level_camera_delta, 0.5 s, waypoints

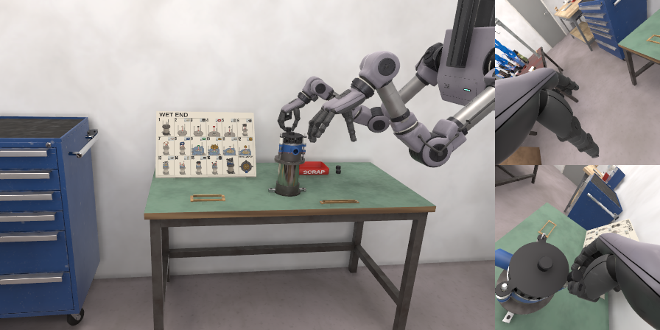R 203 366 1738, 0 100 0, -100 0 -4, 19, tips 14 30 124, 22 64 125, 5 65 125, -11 40 59, -27 38 54. L 245 240 1046, 0 100 0, 100 0 6, 96, tips 15 12 123, 26 -105 124, 5 -106 125, -16 -106 122, -40 -102 103. Base. Camera 653, 1 30 95, 100 -4 0

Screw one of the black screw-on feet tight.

R498500500501618499485t501510497i500495499m500495498r500501498l500502497 L500500500t500500500i500500500 B500500500
